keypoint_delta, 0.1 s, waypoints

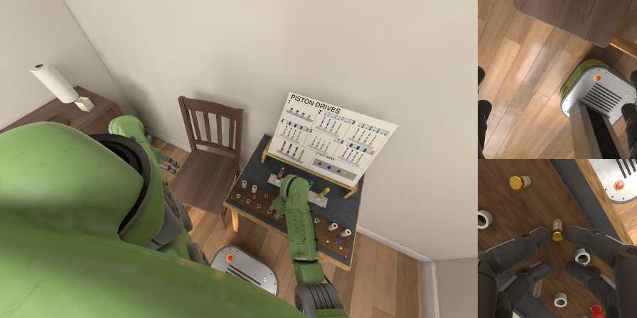R 183 785 234, 0 100 0, -88 0 -47, 11, tips 18 -13 147, 18 14 146, -18 14 146, -18 -13 147. L -338 643 365, 0 100 0, 100 0 4, 126, tips 18 74 147, 18 -74 147, -18 -74 147, -18 74 147. Base. Camera 828, 0 84 55, 100 0 0

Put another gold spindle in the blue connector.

R500501500495499498503499502t500503500i500499500m500497500r500503500 L500500500500501498500499501 B499500500
